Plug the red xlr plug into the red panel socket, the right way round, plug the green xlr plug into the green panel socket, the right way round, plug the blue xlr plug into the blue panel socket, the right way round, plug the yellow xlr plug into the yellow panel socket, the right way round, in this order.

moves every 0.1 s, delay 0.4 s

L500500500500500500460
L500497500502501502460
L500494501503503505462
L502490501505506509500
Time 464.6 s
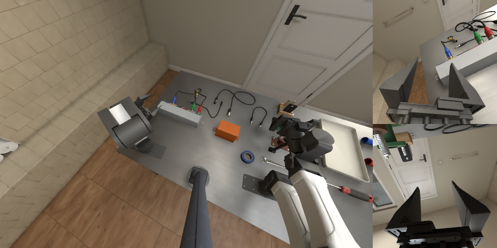C559 R613627332528516595404503528075 L456630366558520579552565445075

L506487500507509513500
L511486498507512515500
L513486497507513516500
L514488497507513517500
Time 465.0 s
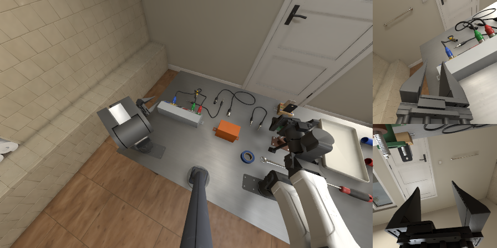C559 R613627332528516595404503528075 L457629366560522577548567443033

L516492496506513516500
L516494496505512515500
L516496496505512515500
L517496497505513516500
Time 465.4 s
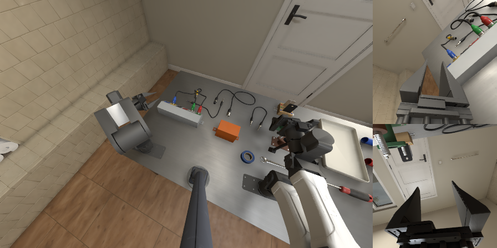C559 R613627332528516595404503528075 L462624365567530567519581445033

L517496498505513516500
L517497497505512515500
L517498497504512515500
L518500496504512516500
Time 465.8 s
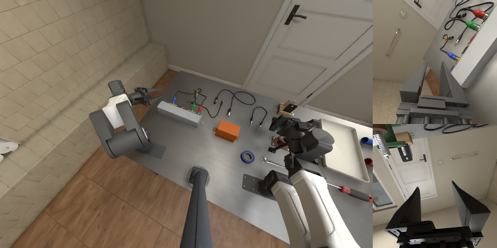C559 R613627332528516595404503528075 L468623364571539559496586449033

L517499496504512516500
L518501496504513516500
L518503496503513516500
L518505496503513516500
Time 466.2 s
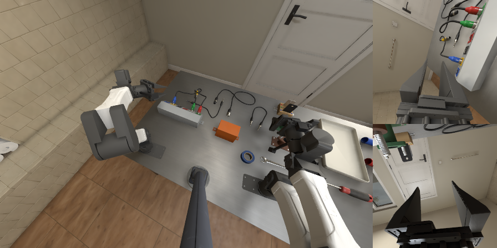C559 R613627332528516595404503528075 L476621363570551550468585459033

L518504496503513515500
L519503496504513515500
L519503496504513516500
L520503495505513516500
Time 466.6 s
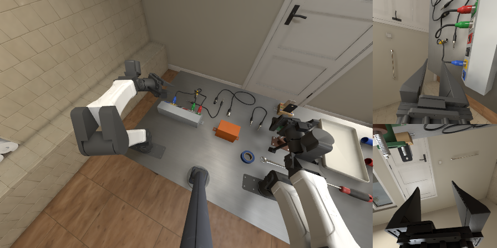C559 R613627332528516595404503528075 L483622362566563542445578470033

L519503496504513516500
L519504495504513516500
L519504494504514517500
L519504493504514517500
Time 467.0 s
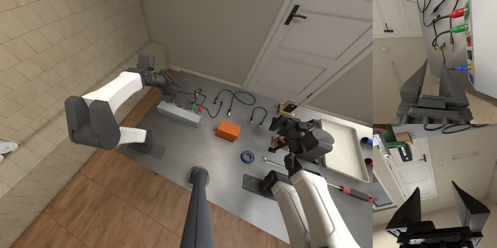C559 R613627332528516595404503528075 L492623361559572536427566486033

L518504494504513517500
L518505495504513516500
L518504495504514517500
L517504495504514517500
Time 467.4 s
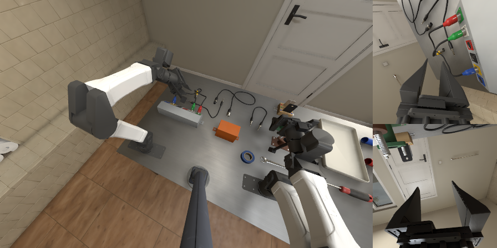C559 R613627332528516595404503528075 L500624360548582532413550503033

L517503494504514517500
L517504494504514517500
L517504495504514517500
L514504496504512515500
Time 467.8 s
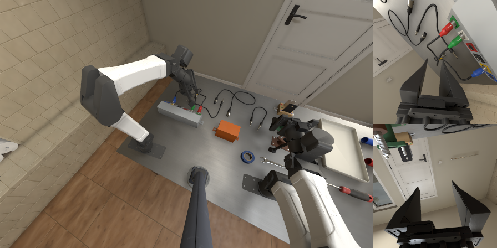C559 R613627332528516595404503528075 L508626359535588531407530520033

L511502497503510513500
L508502497502509511500
L507502497502508510500
L503503497501506508500
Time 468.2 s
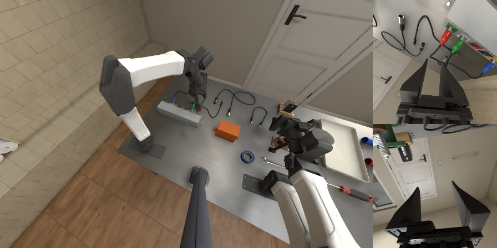C559 R613627332528516595404503528075 L515627358523592532407511536033

L500502498
hold
hold
hold
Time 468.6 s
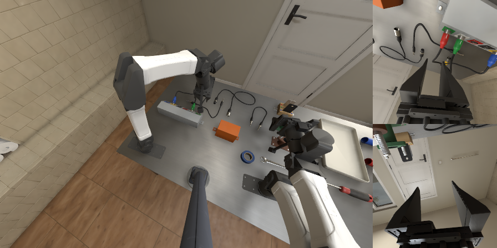C559 R613627332528516595404503528075 L519627357517593533409502542033

hold
hold
hold
hold
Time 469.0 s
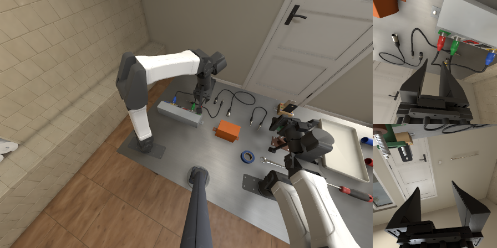C559 R613627332528516595404503528075 L519627358517593533409502542033

hold
L494502497
L493506495500503503500
L490514491500504503500
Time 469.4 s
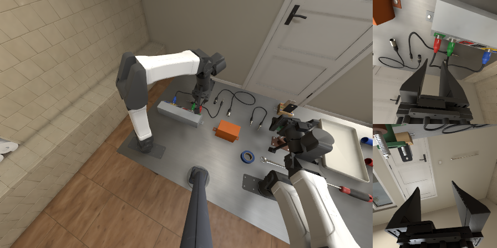C559 R613627332528516595404503528075 L519627358518593533409502542033

L487523487500505503500
L488528487500505503500
L493529494500503502500
L497528502
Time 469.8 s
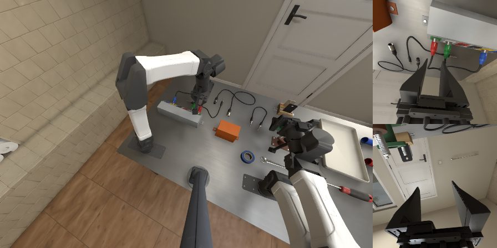C559 R613627332528516595404503528075 L519629357518592534410501544033

L502524507
L505521510500500501500
L503521509
L501518507
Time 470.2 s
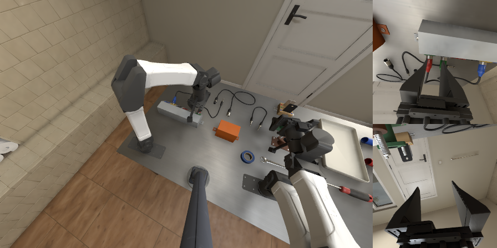C559 R613627332528516595404503528075 L516640354517593533412499548033

L501518507
L501517507500499503467
hold
hold
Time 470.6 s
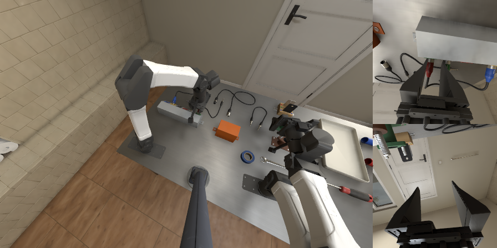C559 R613627332528516595404503528075 L517644356518593532413500549033

L492517511503497505500
L490516511
hold
hold
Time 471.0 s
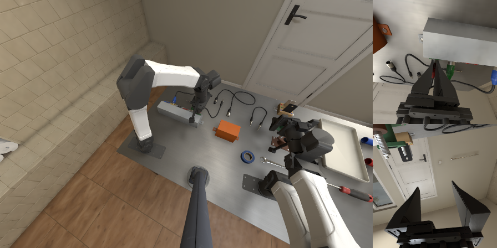C559 R613627332528516595404503528075 L520644355521593529414504550000

L494503504502498503500
L497490497501499501533
L494481494502498502500
L491477496503498502500
L493485501504498502500
L495497505
L497506506501499501500
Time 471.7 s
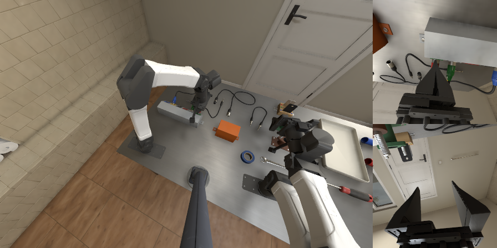C559 R613627332528516595404503528075 L519642353519594529413503549026

L499508504
hold
hold
L499503501
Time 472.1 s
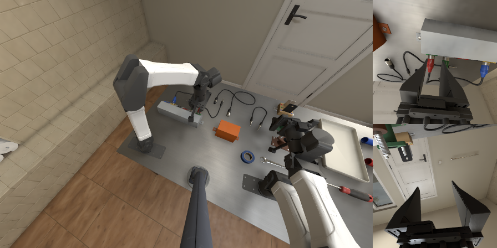C559 R613627332528516595404503528075 L517639354517593532412500547033

hold
hold
hold
L501500500501499499500
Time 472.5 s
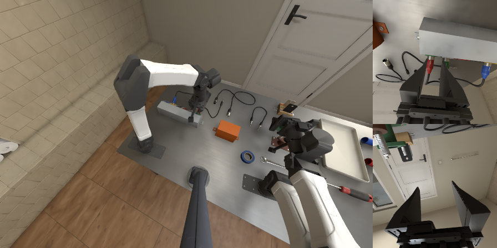C559 R613627332528516595404503528075 L517640355517593532412500547033

L504499499502499497500
L506499501502498495500
L508500502502498494500
L508505506502498496500
L506511509
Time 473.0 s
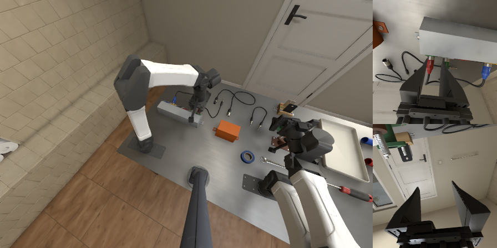C559 R613627332528516595404503528075 L518641355518593533411501547033

L505513510
L503514510
L503512509
L503509507
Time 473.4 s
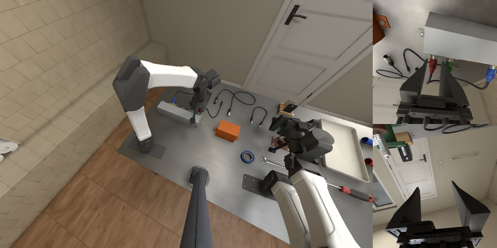C559 R613627332528516595404503528075 L521643357522591536411504545033

L502505504
hold
hold
L501500502500500500467
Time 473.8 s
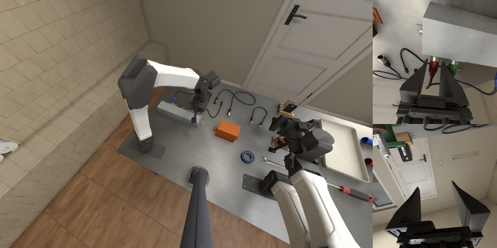C559 R613627332528516595404503528075 L522647360522591536411504544033

hold
hold
hold
hold
hold
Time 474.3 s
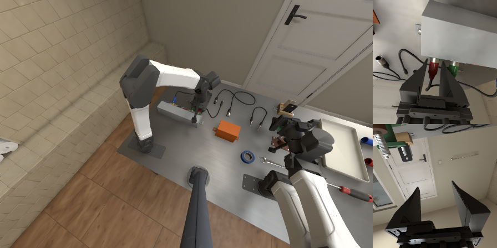C559 R613627332528516595404503528075 L522647361522591535411504545019

L513479525510497492500
L526457548520494484500
L536432567529491477500
L542413580536489472500
L539424571531491475500
L529451550520494483500
L498502497496501502500
L478536465482505515500
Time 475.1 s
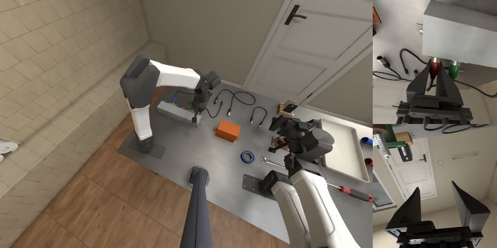C559 R613627332528516595404503528075 L522645363522590538410504544018

L479533472484503514500
L490516490493501508500
hold
hold
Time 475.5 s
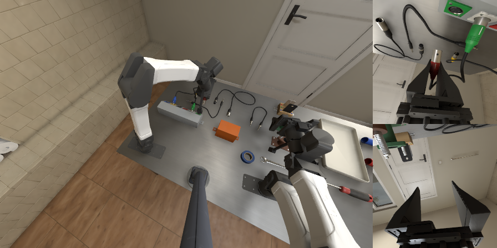C559 R613627332528516595404503528075 L526639368527587542410508544018

hold
L500491497
L497484492501501499500
L490479491501500499500
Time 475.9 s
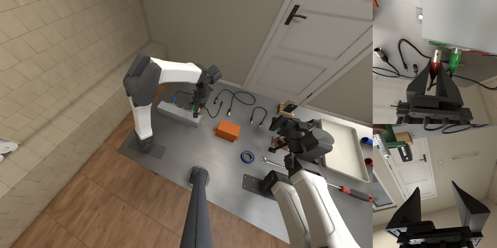C559 R613627332528516595404503528075 L523643365521591535410504544018

L483478493
L478484499
L473490508501500500500
L469496515
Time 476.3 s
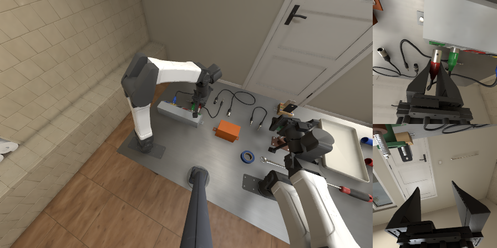C559 R613627332528516595404503528075 L521639363522591535410504544018

L469499517501500500500
L475505520501500500500
L484510522501500501500
L493514520
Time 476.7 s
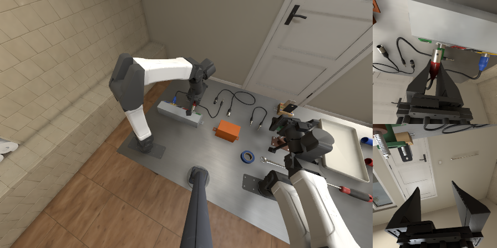C559 R613627332528516595404503528075 L511635365521591536410503544018

L499516517
L502514508
L502511501501500499500
hold
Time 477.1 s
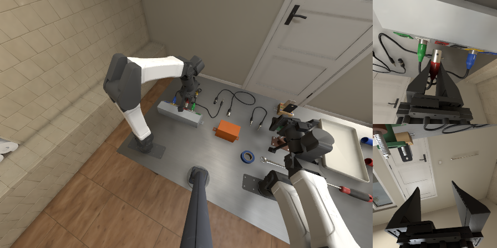C559 R613627332528516595404503528075 L504639372520591536411502545018

L499503499
hold
hold
hold
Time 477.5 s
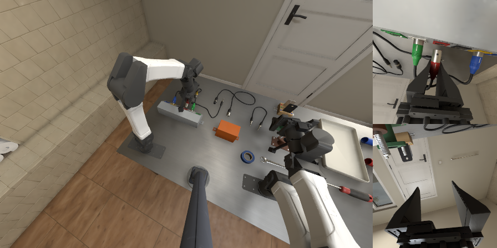C559 R613627332528516595404503528075 L505643374521590537411503545018

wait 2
L497501499500498500500
L495503499500497501500
L496504498500497501500
L498504498
L496505497499499500500
L495506495498500501500
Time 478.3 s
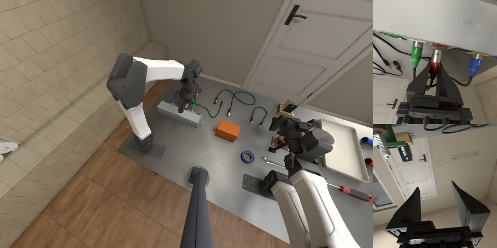C559 R613627332528516595404503528075 L504644373520591537410502543018

L494509491496500503500
L490512488495500505500
L485515482492500507500
L481516476490501508500
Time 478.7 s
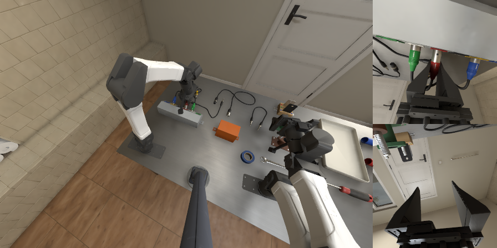C559 R613627332528516595404503528075 L503646372519591536409502542018

L480516475489500508500
L480517475
hold
hold
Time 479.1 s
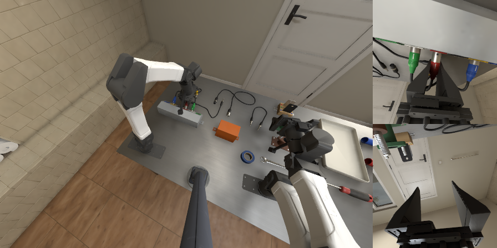C559 R613627332528516595404503528075 L503646372519592536409503542018

L479518473488501510500
L473525461484503513500
L466532446479504517500
L453537428471504522500
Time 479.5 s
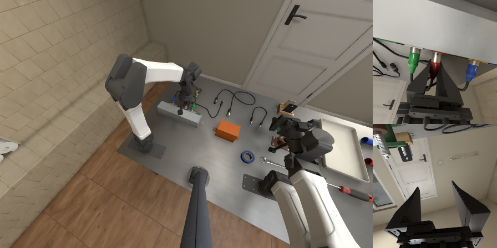C559 R613627332528516595404503528075 L503646371520591536409503542018

L438543408462503528500
L426544393454503533500
L418543382449502536500
L416540382449502537500
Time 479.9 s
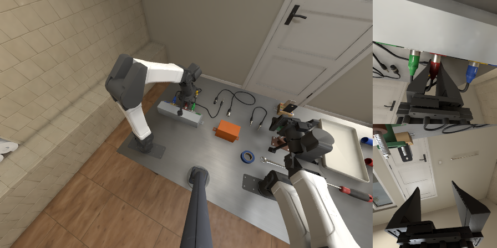C559 R613627332528516595404503528075 L503647370519592535410502544018

L420538389451502535500
L441532422465501527500
L466522460481500516500
L489504492496499506500
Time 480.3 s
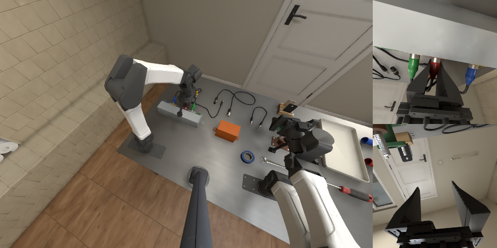C559 R613627332528516595404503528075 L503649368519592534411502545018

L506489516508498498500
L513483522511498495500
L514482522511498494500
L510489512506499496500
L505497502502500499500
L503499501501500499500
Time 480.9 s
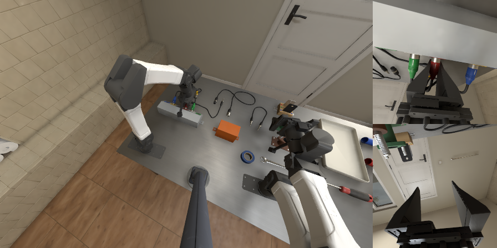C559 R613627332528516595404503528075 L503647370518591538410500543018

hold
hold
L502499502501500500515
hold
hold
L503500500500500499500
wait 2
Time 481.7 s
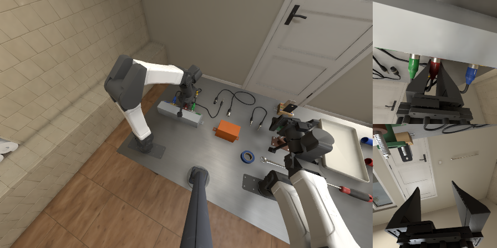C559 R613627332528516595404503528075 L502647371518591538410500543033

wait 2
L501493497
L499486492
L498479486
L499476482500500498500
L508482481
L518491482500501498500
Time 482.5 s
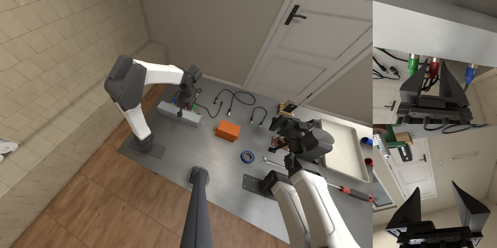C559 R613627332528516595404503528075 L502645369518591538410500543033

L524501490501501498500
L522508499501501498500
L514514507
L506518511500500500500
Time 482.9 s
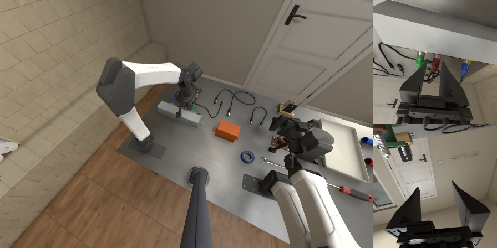C559 R613627332528516595404503528075 L505639362520591538410502544033

L504517511
L503514510
L502509506
hold
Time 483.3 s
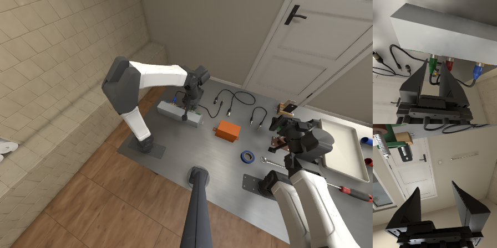C559 R613627332528516595404503528075 L511644363522590538410503544033

hold
L500500500500500501467
hold
hold
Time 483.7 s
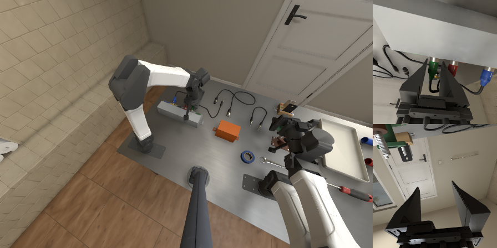C559 R613627332528516595404503528075 L512647366522590538410503544033

L498501502500500501500
hold
hold
L512479526511497493500
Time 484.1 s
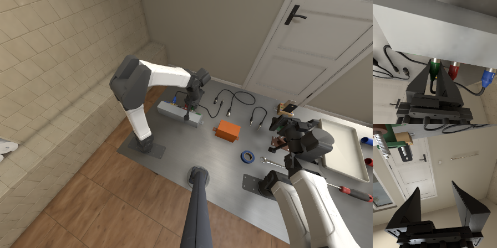C559 R613627332528516595404503528075 L512647366522590539410503544018

L524456549522495485500
L536430569532492477500
L543409583539490472500
L541420575534492476500
L534441558524495482500
L513479522506498494500
L487521482488502510500
L482529477486502512500
L490516492493501507500
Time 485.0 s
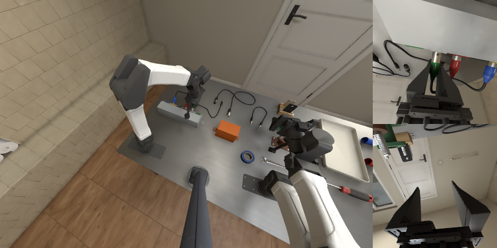C559 R613627332528516595404503528075 L518636376529582550410506542018

hold
hold
hold
L508498497
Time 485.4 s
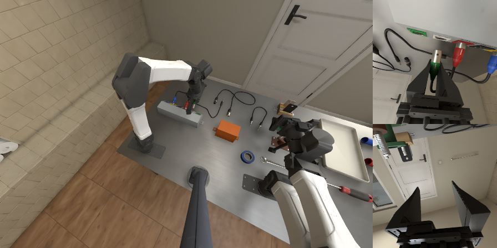C559 R613627332528516595404503528075 L514642370522590538410503543018

L516497493
L523496491500500500500
L525496489
L519499489500500499500
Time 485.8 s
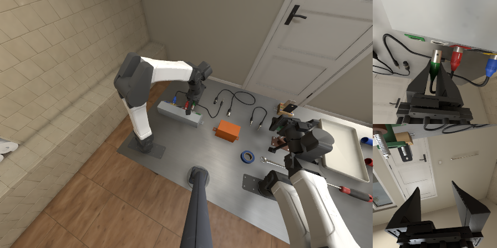C559 R613627332528516595404503528075 L515643370522590537410503544018

L509502491
L503502495501500499500
hold
hold
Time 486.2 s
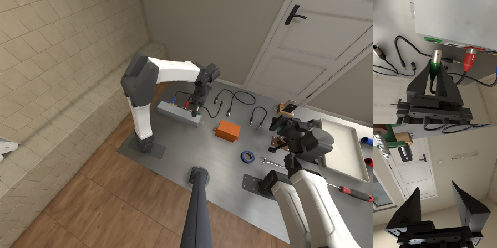C559 R613627332528516595404503528075 L523642365521590537410503544018

L503497500
hold
hold
hold
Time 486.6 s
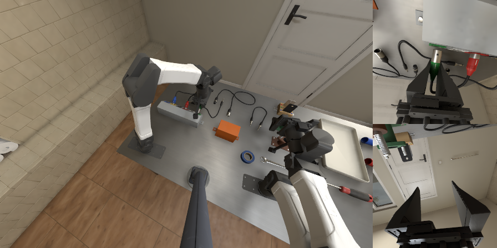C559 R613627332528516595404503528075 L523643364521591537410503544018

L503499499499498499500
L503500497497496499500
L503501496498497498500
L502501496499499498500
L499503496499500500500
L497505494498501501500
L495508492496501502500
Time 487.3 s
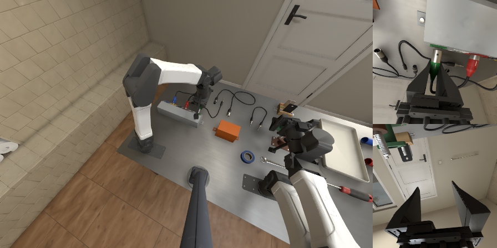C559 R613627332528516595404503528075 L523644363520591535409504541018

L491512487494501505500
L486513482493502507500
L481515479491502508500
L480515478
